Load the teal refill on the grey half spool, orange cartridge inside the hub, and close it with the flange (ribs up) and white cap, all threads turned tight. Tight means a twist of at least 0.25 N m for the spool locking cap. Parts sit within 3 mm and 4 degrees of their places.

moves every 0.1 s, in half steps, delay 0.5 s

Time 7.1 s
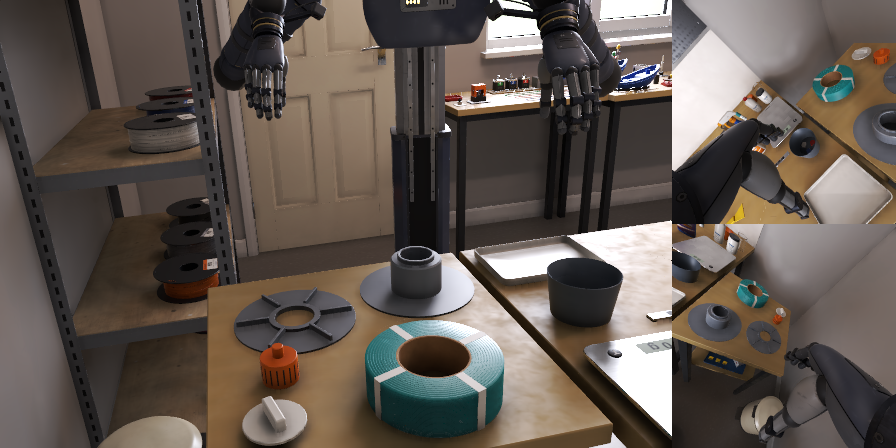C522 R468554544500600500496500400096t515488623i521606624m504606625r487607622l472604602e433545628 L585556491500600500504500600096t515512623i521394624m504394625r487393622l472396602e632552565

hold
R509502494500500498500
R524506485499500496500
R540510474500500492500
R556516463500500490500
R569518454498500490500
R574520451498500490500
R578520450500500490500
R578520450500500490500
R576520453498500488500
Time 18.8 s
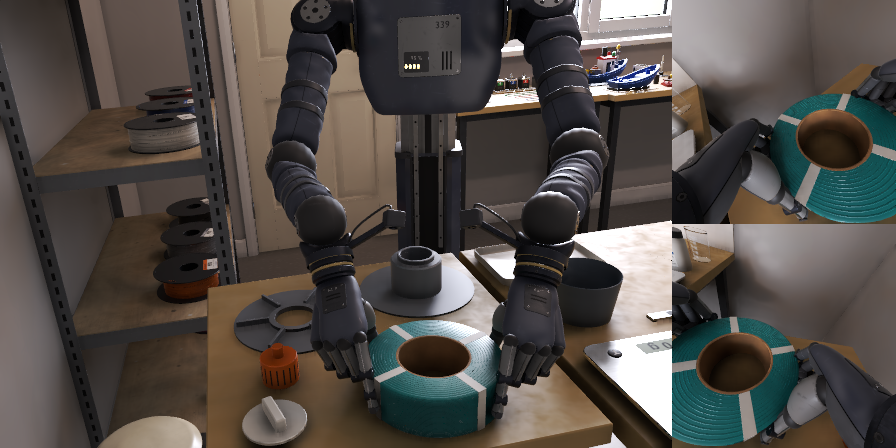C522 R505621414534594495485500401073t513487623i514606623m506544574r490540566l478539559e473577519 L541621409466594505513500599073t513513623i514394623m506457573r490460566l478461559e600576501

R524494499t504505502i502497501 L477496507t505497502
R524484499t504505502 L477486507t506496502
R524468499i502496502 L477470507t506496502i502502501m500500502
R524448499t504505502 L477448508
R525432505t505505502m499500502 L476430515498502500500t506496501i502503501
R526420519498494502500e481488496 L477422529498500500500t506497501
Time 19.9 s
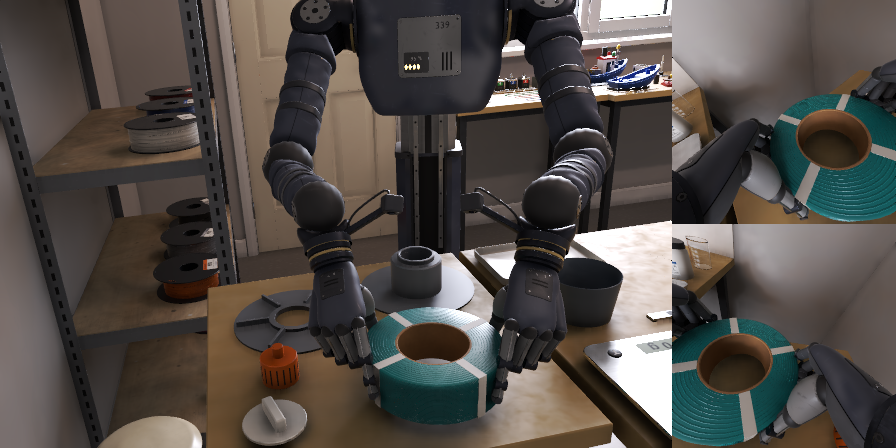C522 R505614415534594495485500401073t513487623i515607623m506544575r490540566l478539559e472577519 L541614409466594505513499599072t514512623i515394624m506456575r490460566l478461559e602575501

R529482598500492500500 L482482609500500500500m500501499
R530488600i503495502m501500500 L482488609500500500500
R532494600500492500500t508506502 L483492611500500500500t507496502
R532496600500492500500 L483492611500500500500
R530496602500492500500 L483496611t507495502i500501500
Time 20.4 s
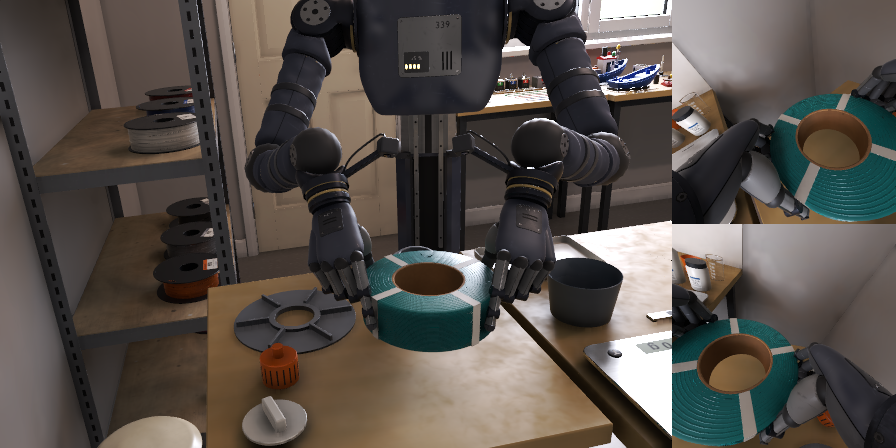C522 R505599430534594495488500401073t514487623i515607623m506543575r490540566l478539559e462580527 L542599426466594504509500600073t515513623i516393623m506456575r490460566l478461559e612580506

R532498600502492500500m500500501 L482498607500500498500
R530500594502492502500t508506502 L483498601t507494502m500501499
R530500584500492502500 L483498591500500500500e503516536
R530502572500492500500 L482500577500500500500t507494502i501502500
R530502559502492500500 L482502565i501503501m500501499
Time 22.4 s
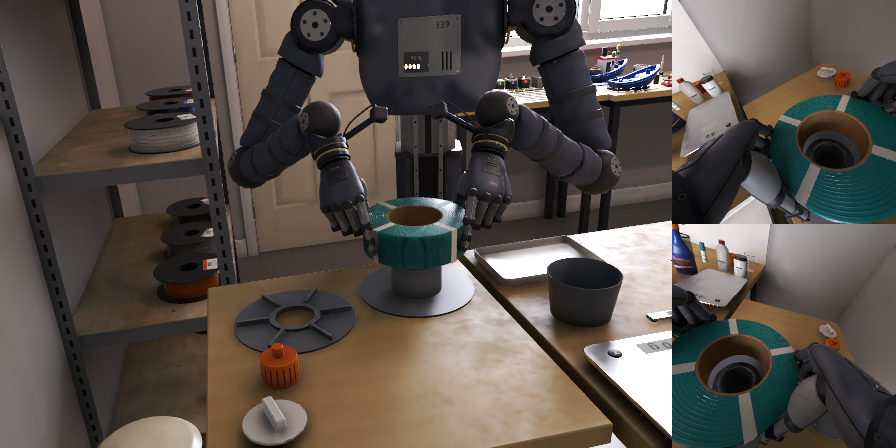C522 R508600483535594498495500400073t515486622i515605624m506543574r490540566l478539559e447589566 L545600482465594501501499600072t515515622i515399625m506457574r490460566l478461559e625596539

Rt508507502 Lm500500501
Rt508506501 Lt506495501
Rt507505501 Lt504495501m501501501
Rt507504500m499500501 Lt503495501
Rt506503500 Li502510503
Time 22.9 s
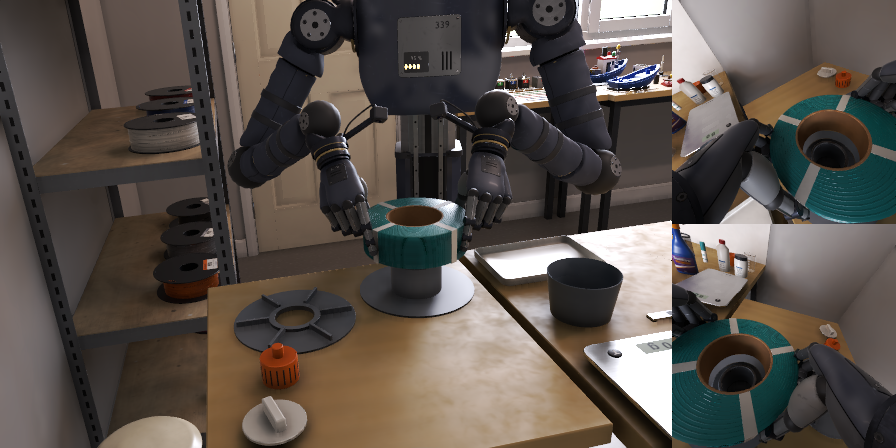C522 R508600483534594499495500400072t515488623i515606624m507544574r490540566l478539559e447589566 L545600482465594501501499600071t515514622i515399625m506456574r490460566l478461559e625596539

Rt507503500 Lt504495501
Rt503504501
Rt502504501
Rt505504501 Li503511503
Rt502505501m501500501 Lm499500501
Rt505505501
Rt502505502
Rt505504502
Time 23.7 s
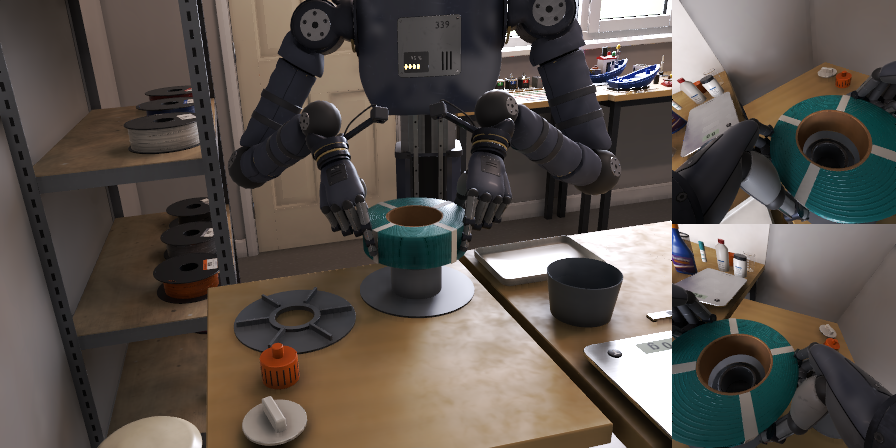C522 R508600483534594498494500400073t514487622i515605624m505544574r490540566l478539559e447589566 L545600482465594501501499600071t515514622i515398625m507457574r490460566l478461559e624596538

Ri503496502m500500502 Lm500499500
Rt503505501 Li503510502
Rt505504501
hold
hold
Lm500500501
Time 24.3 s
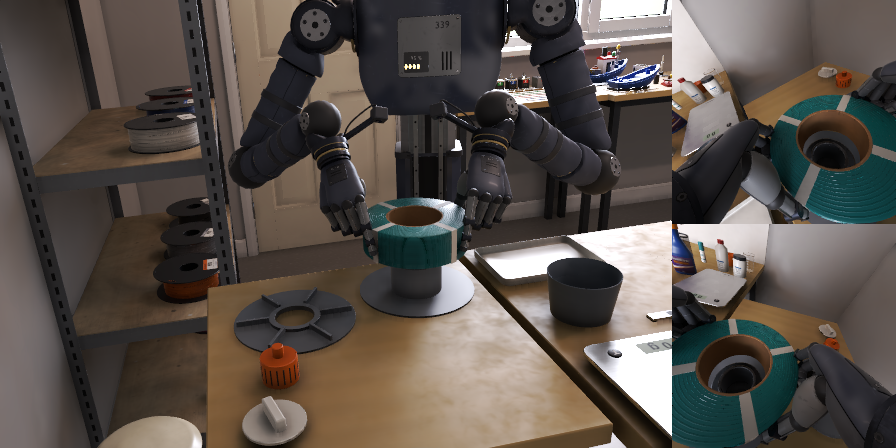C522 R508600483535594498494500400072t514487622i516605624m506544574r490540566l478539559e447590566 L545600482465594501501499600071t514514622i515398625m506457574r490460566l478461559e624596539

Rt503504501m501499501
Rt501505501
Rt505504501
Rt504504501
Rt503504501
Lm500501501
Rm500500502
Rt505504501i502497501
Rt503504501m499500501 Li502510503
hold
Rt505503502
Rt503504502
hold
R526496507t505504501 L479496508
R526506509t501504501 L480506510
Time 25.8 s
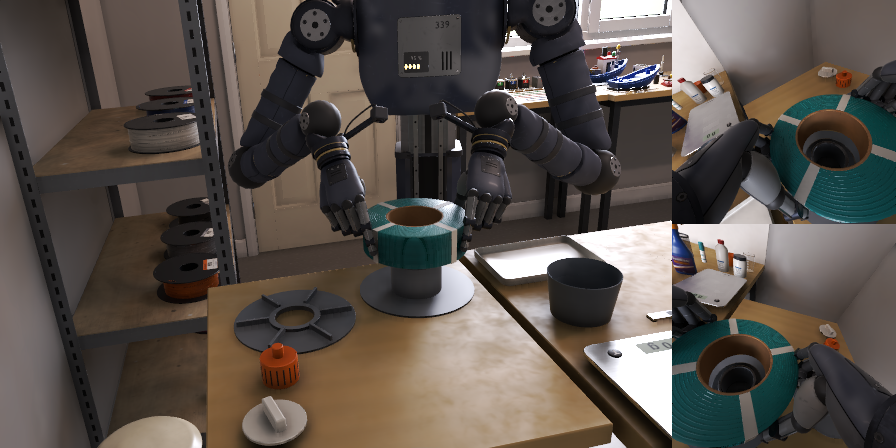C522 R508600483535594498494500400071t514488621i515605624m506543574r490540566l478539559e447590566 L545600482465594501501499600071t514513622i515398625m506457574r490460566l478461559e624596539

R529516511t505504501m501499502 L480516512
R526518509t504504501i503498501 L480518512
R526516507t505504501 L480516510
R525516505 L477516508
R525518505t503504502 L477516508
R525518505t505504502m500500501 L477518508
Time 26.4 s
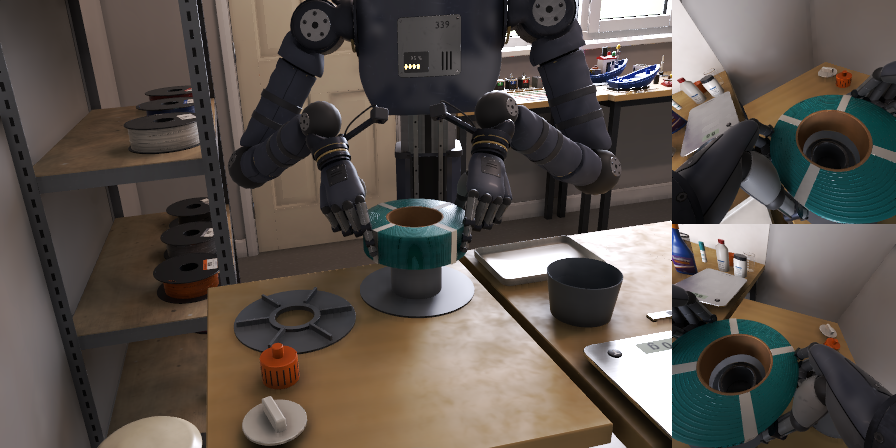C522 R508601484535594498495500400071t514488621i515605624m506543574r490540566l478539559e447590567 L545601482465594501501499600071t514513622i515398625m506457575r490460566l478461559e625596539

R525522505t504504501 L477522508m500499500
R525524505t500504501i502497501 L479524508
R525526505t505504501i503496501 L479526508
R525526505t505503501i503495501m500500501 L479526508e494502501
R525526505t503504501i503494502 L479524508e494502499
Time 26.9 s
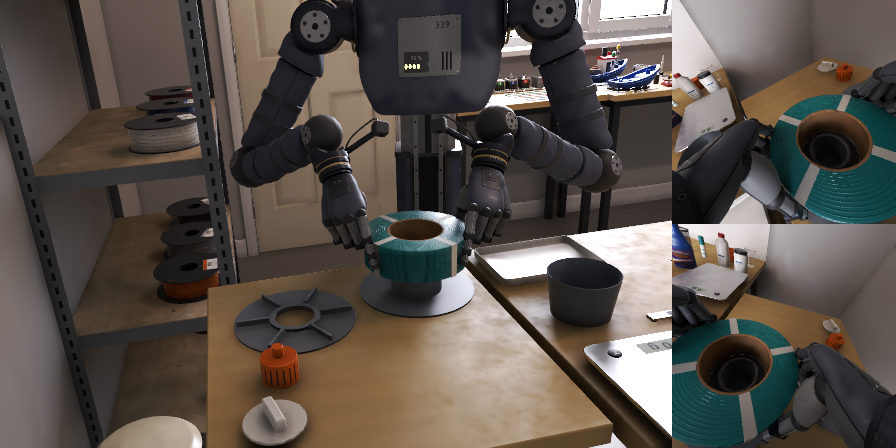C522 R508607484535594498495500400071t514488621i515605624m506543574r490540566l478539559e447590570 L545607483465594501501499600071t514513622i515398625m506457575r490460566l478461559e627596543

R525520505t504504501i503493502 L479520508e492502500
R525518505t500504501i502491503 L477518508
R525512505i502490503 L477512508
R525508505t503504501i502489503m501501502 L477506508
R525504505i502487503 L479504508m500500501
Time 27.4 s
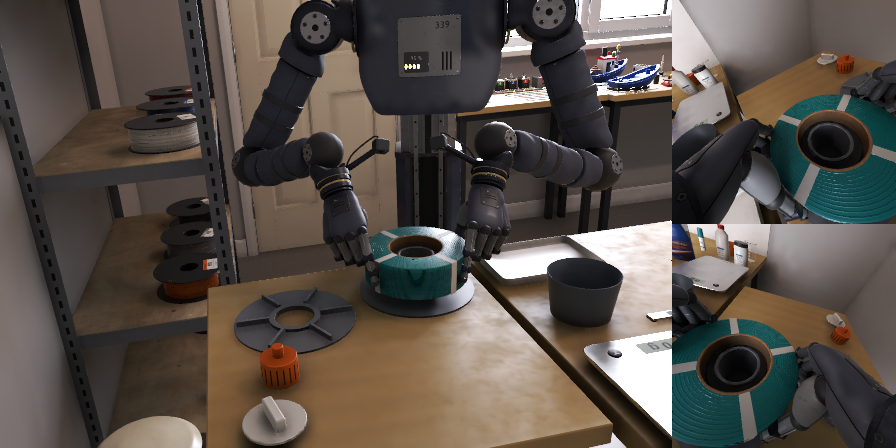C522 R508615484534594499495500400071t514488622i515605623m506543574r490540566l478539559e448591573 L545615483465594501501499600071t514513622i515398625m506456574r490460566l478461559e629596546

R523502504t505504502 L481504506
R515502503t503504502 L489502506
R503500506t503504501 L501500506
R485496505t504504501 L517498503
R471492506 L531494502
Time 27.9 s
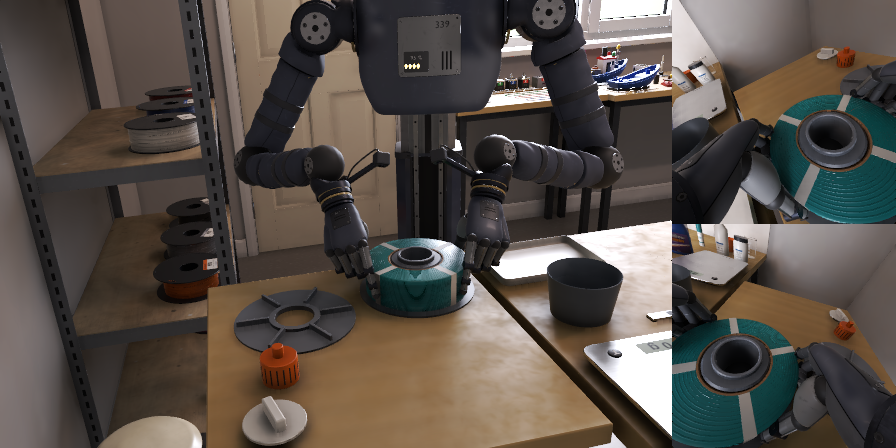C522 R508620484535594498495500400070t514488621i515604624m506543574r490540566l478539559e448591575 L545620483465594500501500600071t514513622i515398625m506456574r490460566l478461559e630596548

R476492503t501502502m499500499 L523492502
Rt499498501i499507499 Lt498502500i499493498
Rt497497500i498512498 L502500500t497503500i498488497
Rt500497499i498511497 Lt497503500i498488497
Rt499498499i499506498
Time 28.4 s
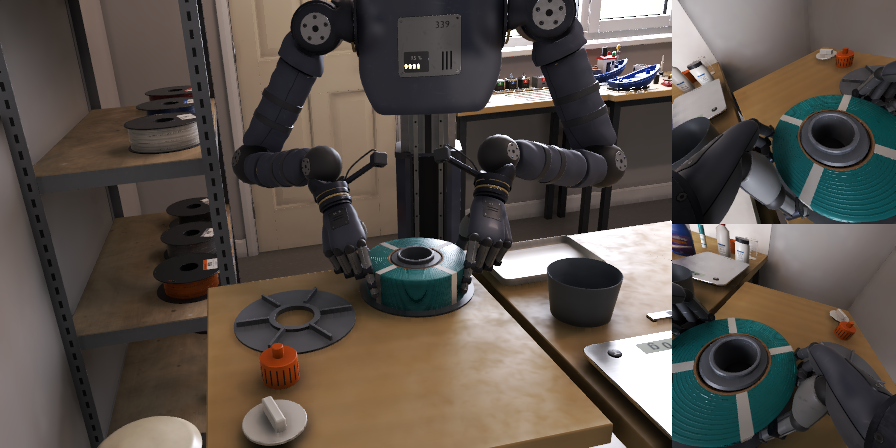C522 R507620485535594498496500400067t516489622i516598625m507544576r490540566l478539559e447590576 L547620483465594501503500600066t517510622i517403626m506456575r490460566l478461559e632595548

R500498502t499499500
hold
hold
hold
hold
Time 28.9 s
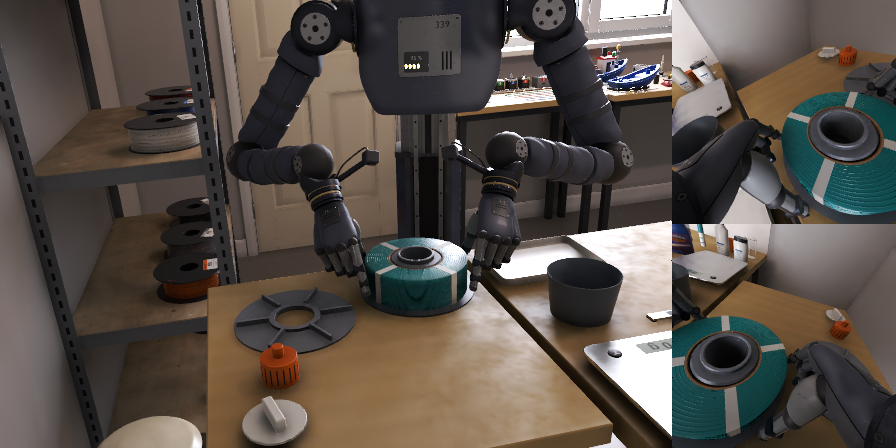C522 R504619485534594499497500400070t516489623i516603625m506544575r490540566l478539559e444588576 L550619483465594501503500600071t516512623i516396624m506456575r490460566l478461559e635594548

R500500500
hold
hold
hold
hold
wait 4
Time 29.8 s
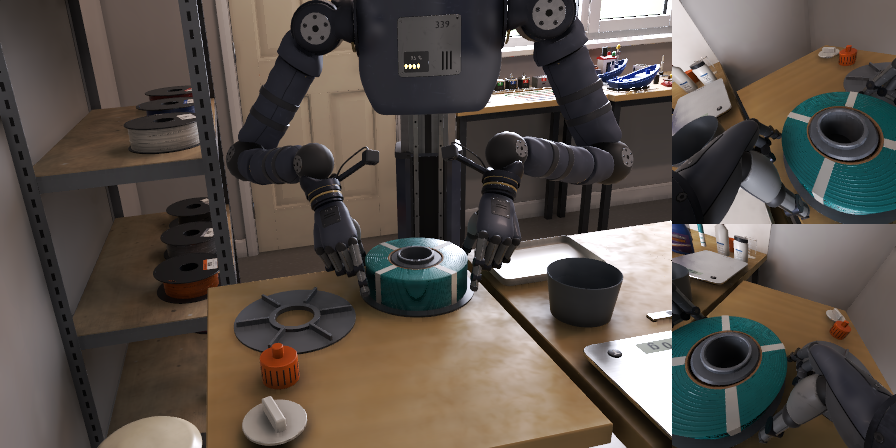C522 R504619485534594499497500400072t515488623i515606624m506544575r490540566l478539559e444588576 L550619484465594501503500600071t515513623i515396624m506456575r490460566l478461559e635594548

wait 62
R498480500499496504500t500506502i500487502 L502490500500508498500t500488502i500507501
R493460497499490506500t500512502i500482502 L504480499500516498500t500483502i500512501
R485442485500488508500t500511501i500485501 L504468497500522498500t500485501i500511500
R475434468500488510500t500511500i500489500 L503460493499524496500t500489500i500507499
R465444446500488510500t500509499i500489500 L502454487499526496500t500489499i500509499
R459464424500486510500t500510500i500489500 L497452484500528498500t500487500i500511500
R454484411500486512500t500511500i500489500 L492456477500528498500t500488500i500512500
R453496407500486512500t500511500i500495500 L488460470499528496500t500495500i500508500
R455500407498486511500t500510500i500496500 L483466465497528496500t500494499i500508499m500500498r500500499
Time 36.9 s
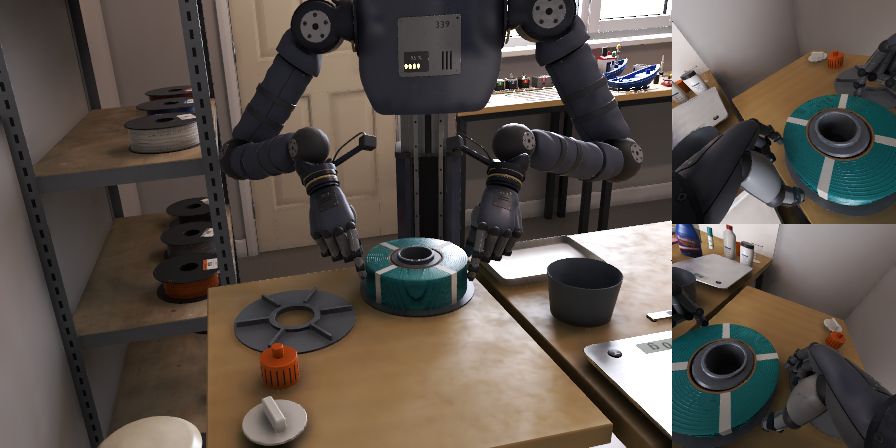C522 R502610483530596500503499400051t515500625i515587626m506544575r490540566l478539559e441586572 L550614483467594505515500599048t515496625i515410626m506456575r490460566l478461559e638592544

R456502409496486511500t500498500i500497500 L478472461497528496500t500501500i500503500m500500499r499500500
R456502409496486513500t501506499i501489498m500500498r500500499l501501499 L476478460500530498500t500498500i500503500r500500501
R456502409496486513500t500503500i500499500m500500499r500501500l501500500 L476480458500530498500t501492499i501510499r500500499l501499499
R458500410496486511500t500505500i499503500m500500501r500500501 L476484458498528498500t500498500i500501500m500500501r501500500l501500500
R459502416496486511500m500500501r500500501l500500501 L476486460498526498500t500493499i500507499m500500499r500500499
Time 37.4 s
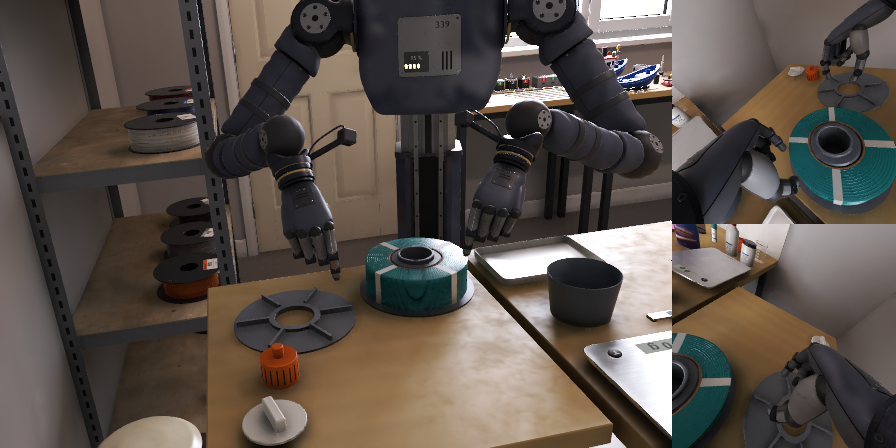C522 R490603462519598504516501401027t515516625i515573626m506544575r490540566l478539559e438579553 L549602478473596512540500592025t515481624i515425625m506456575r490460566l478461559e640586530

R464502428496486511500 L479488465498524498500t499503501i499496501m500500501r500500501l500500501
R470500441496488509500 L484490470496524499500
R479500455496490509500 L488492480498522498500m500500501
R486500468496490509500 L491494485498520498500
R493500483
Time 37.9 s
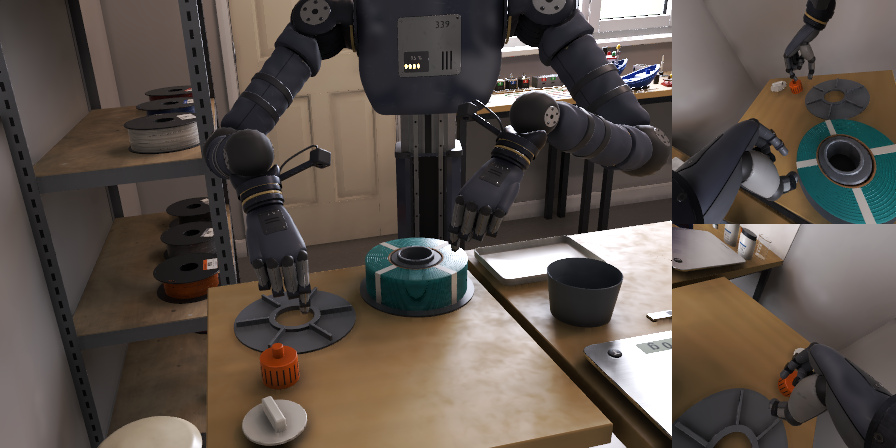C522 R478604437509600503529500404021t515521625i515570625m506544574r490540566l479539559e442572535 L543597467479596517563500578017t516475624i516432625m506456574r490460566l479461559e635580516

L497498496
L500500500500500500500
hold
L500500502
hold
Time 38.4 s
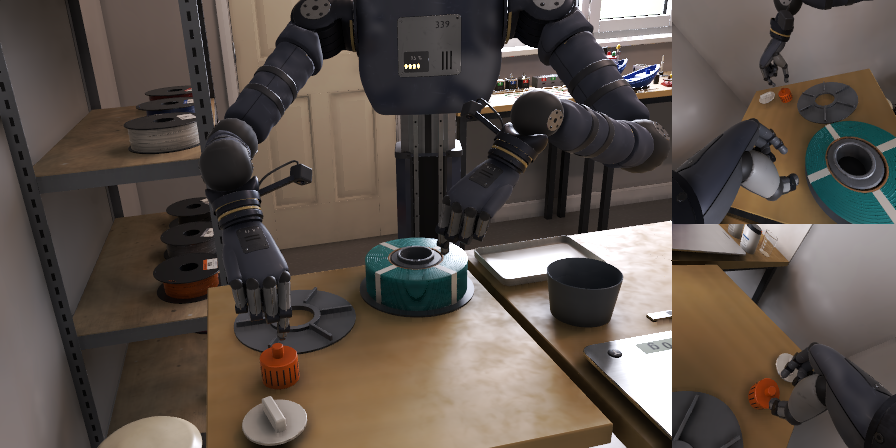C522 R472604424500600500540500408021t515522625i515571625m506544574r490540567l479539560e447566523 L539595461484597519577500564020t515478625i515429626m506456575r490460566l479461560e630575507

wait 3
R500514502t500505500i500496500
R500528502t500506500i500495500
R502534502t500506500i500495500
R502532500t500505500i500495500
R500526500t499505500i500495500
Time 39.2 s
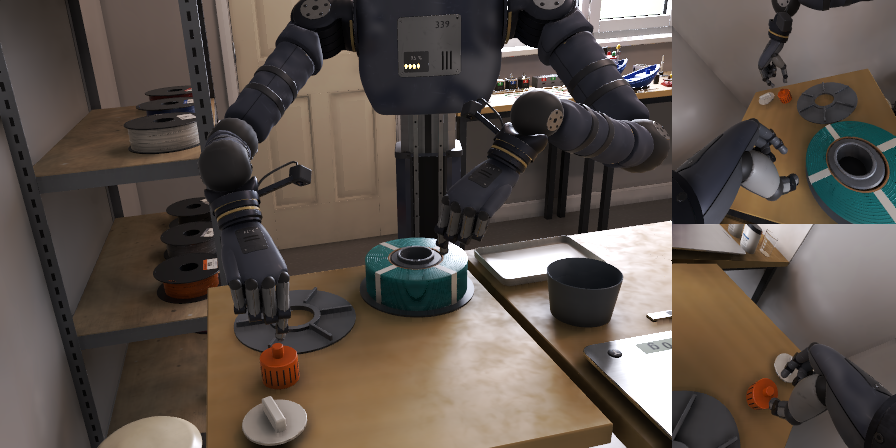C522 R471604424500600500539500408021t515522625i515571625m506544574r490540567l479539560e447565522 L539595461485597518577500564020t515478625i515429626m506456575r490460566l479461560e629575507

R500518500t499504500i500495500
R500510500t500505500i501495500
Rt500505500i500495500
Rt500501499i500498499
Rt501506498i501493498m500500499r500500498l500500499
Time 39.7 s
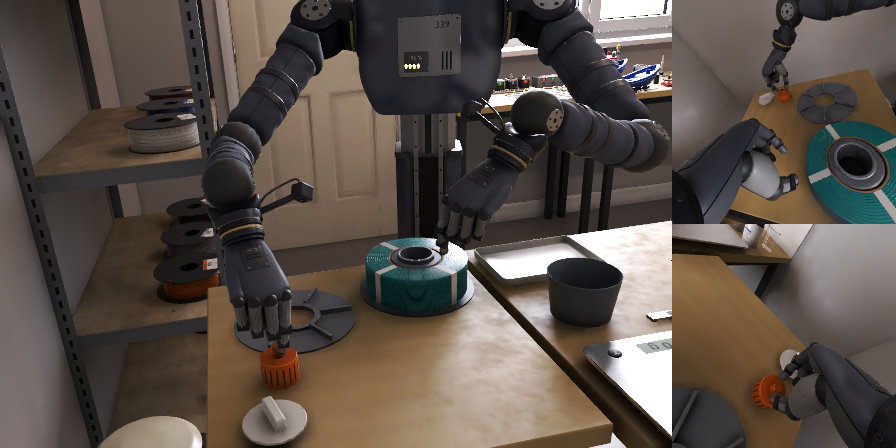C522 R471611424500600500539500408010t516530625i515565625m506544574r490540567l479539560e448567523 L539595461485597518577500564020t515478625i515429626m506456575r490460566l479461560e629575507

Rt501512496i502488496m500500497r500500497l500500497
Rt501515495i502486495r500500497l501500497
Rm500500497r500500497
Rt502515495m500500497r500500497l501501497
R500496500m500500497r500500497
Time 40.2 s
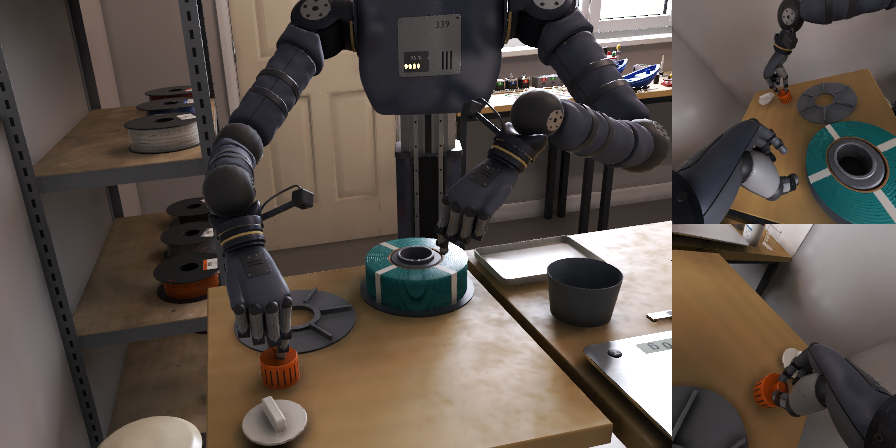C522 R472613424500600500539500408005t515533625i515561626m506544574r490540567l479539560e449568523 L539595461485597518577500564020t515478625i515429626m506456575r490460566l479461560e629575507

R500482500m500500497r500500497l500500498
R502466502m500500497r500500497l500500498
R505448507
R513434514m500500497r500501498l500501498
R530428531
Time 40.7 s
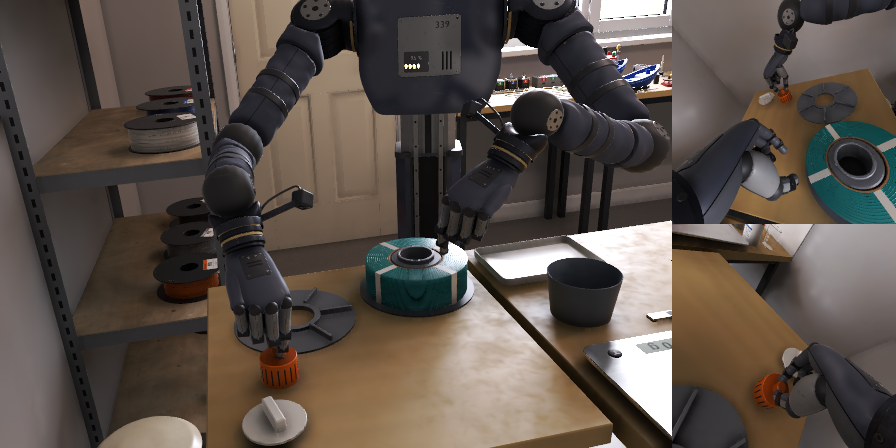C522 R471613424500600500539500408003t515534624i516559625m506544570r490540562l479540555e449568523 L539595461485597518577500564020t515478625i515429626m506456575r490460566l479461560e629575507

R549434552m500500497r499501498
R562452567500500500500
R565468573m500501498r499501499l500501499
R570482576e489516529
R572492578e493518526
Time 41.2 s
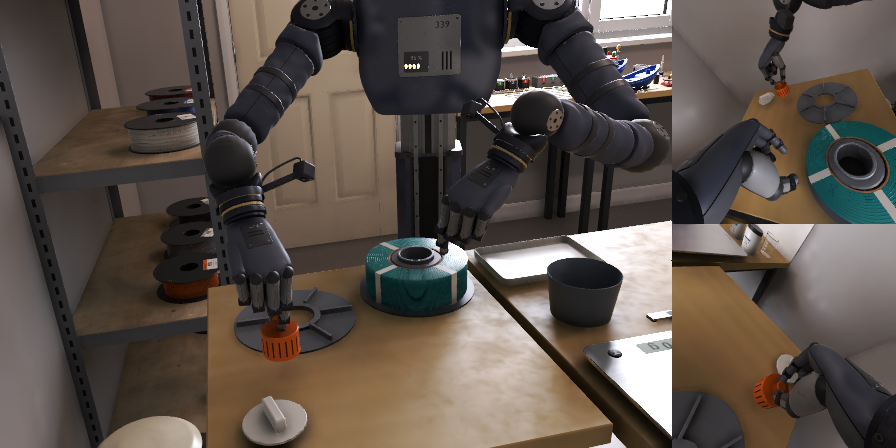C522 R473601426500600500539500408003t515534624i516560625m506544565r491541558l479540552e446566524 L539595461485597519577500564020t515478625i515429626m506456575r490460566l479461560e629575507

R574498579r500502499
R572500578
R572500578
R572502578
R569502574
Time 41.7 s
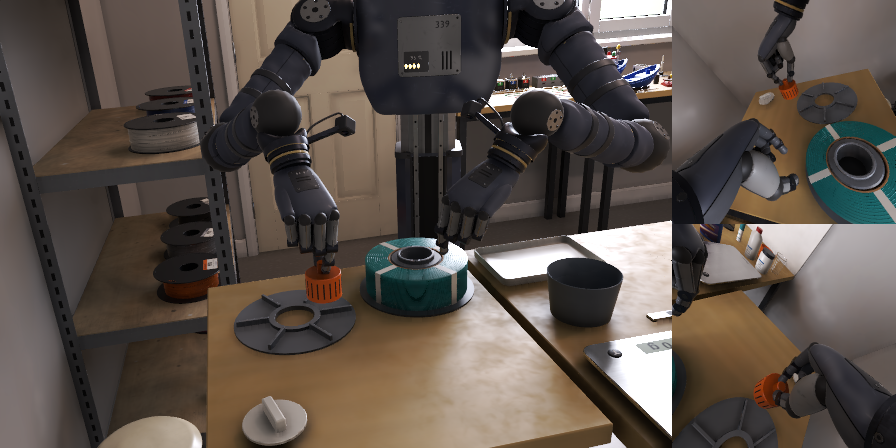C522 R490591445500600499539499408003t515534624i516560625m506545562r490542556l478542551e442569531 L539595461484597519577500564020t515478625i515429626m506456575r490460566l479461560e629575507

R566504569
R559506564
R551506555
R542504547
R536504538
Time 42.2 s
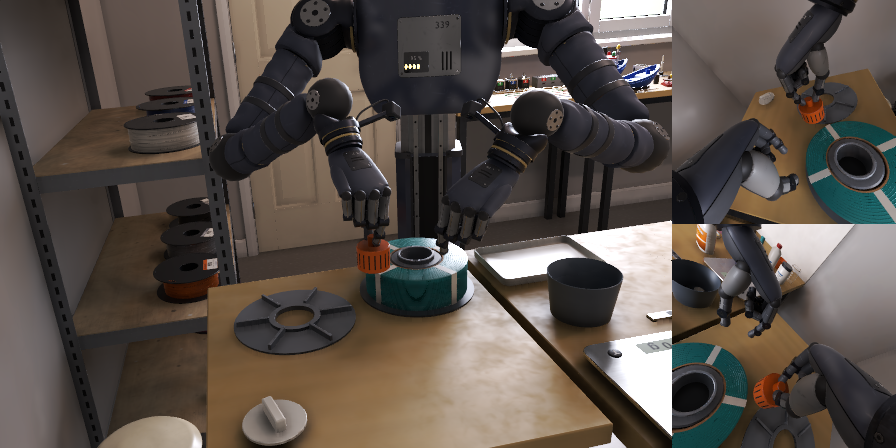C522 R509591466500600499539500408003t515534624i516560625m506545562r490543556l478542551e444575536 L539595461485597519577500564020t515478625i515429626m506456575r490460566l479461560e629575507

R528506529
R518504521
R510502510
hold
R500500500
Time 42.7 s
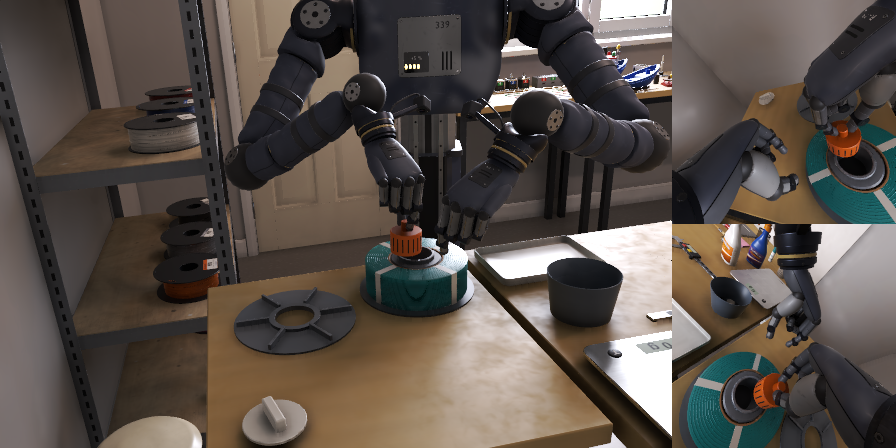C522 R523592481500600500539500408003t515534624i516560625m506545562r490543556l478542551e451581538 L539595461485597518577500564020t515478625i515429626m506456575r490460566l479461560e629575507

hold
hold
hold
hold
R498504502494500499500
R499508506487500498500
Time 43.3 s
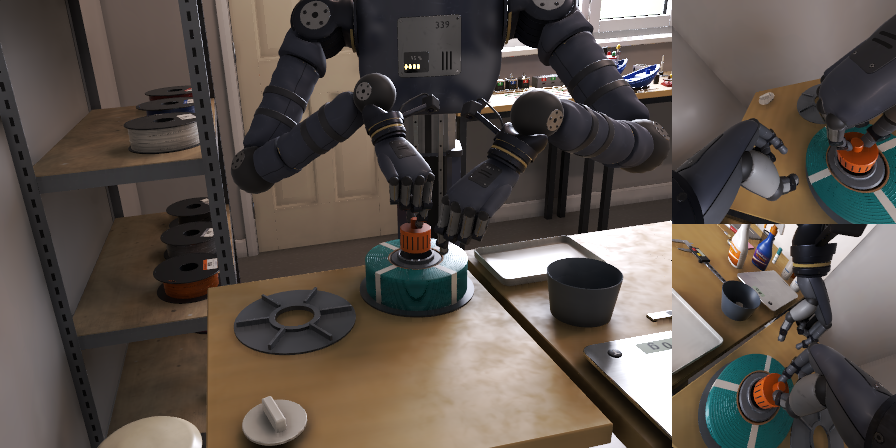C522 R527593484500600500539500408003t515534624i516560625m506545562r490543556l478542551e453583538 L539595461485597518577500564020t515478625i515429626m506456575r490460566l479461560e629575507

R502512508
R501512504
R500512500
R500512498
R500514500
R500516500
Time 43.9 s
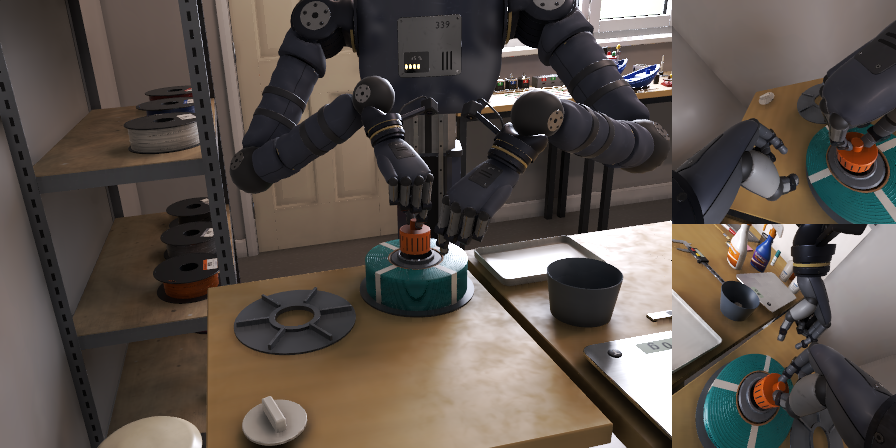C522 R527594485501600496539496408003t515534624i516560625m506545562r490543556l478542551e452584541 L539595461484597519577500564020t515478625i515429626m506456575r490460566l479461560e629575507

R500520500
R500522500
R500522502
R500522502
R500524500
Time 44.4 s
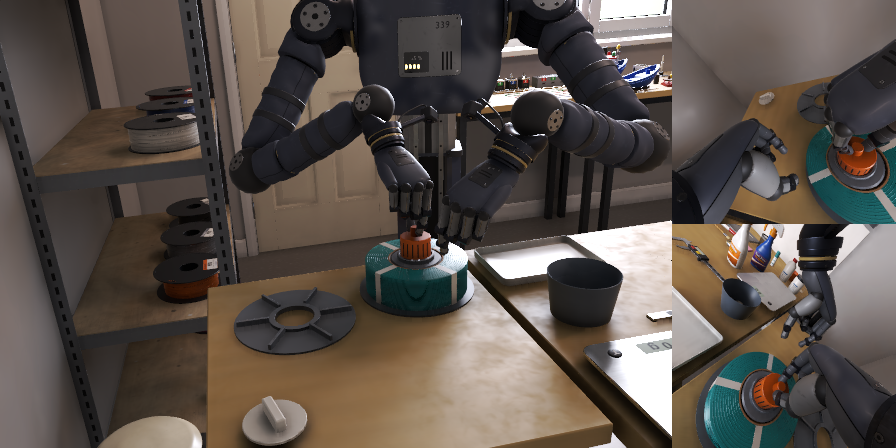C522 R527598485501600495539495408003t515534624i516560625m506545562r490543556l478542551e451585543 L539595461485597518577500564020t515478625i515429626m506456575r490460566l479461560e629575507

R500524500t503514496
R500522500
R498522500
R500520500
R500516502
